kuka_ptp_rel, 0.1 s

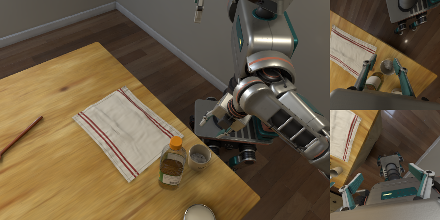R joints 151 4 -95 83 -74 120 -141, 341 39 358, 0 0 -100, 0 -100 0, 144. L joints 95 118 -55 134 -97 123 -136, 254 472 173, 20 -25 -95, -85 43 -29, 59. Torso joints 255. Camera 416 988 877, 1 -63 -78, -99 -9 6

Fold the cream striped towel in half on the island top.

R: PTP_REL {A1 0.15, A2 -0.06, A3 -0.01, A4 -0.19, A5 -0.03, A6 0.18, A7 -0.17}
L: PTP_REL {A1 0.24, A2 -3.38, A3 -1.81, A4 -0.14, A5 0.66, A6 -3.03, A7 3.66}
L: GRIP(55.6)
SET_torso({t1 -0.9})
